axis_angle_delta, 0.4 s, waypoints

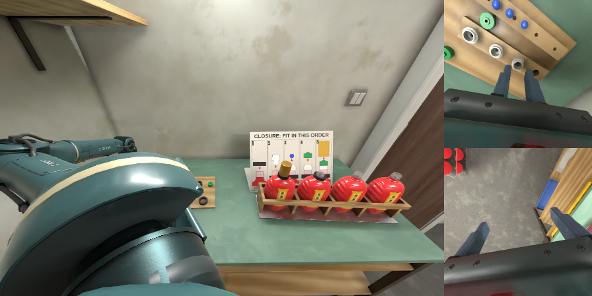R 377 -299 343, 0 0 -100, 0 100 0, 110. L 38 708 80, 0 0 -100, -98 20 0, 25. Base. Head 56 32. Camera 79 74 589, 47 70 -54, 83 -56 0

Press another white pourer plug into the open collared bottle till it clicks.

right position: 0.0 0.0 0.0
left position: 0.0 0.0 -1.6; rotation: 0.18 -0.81 0.55 0.1
base: 0.0 0.0 0.0
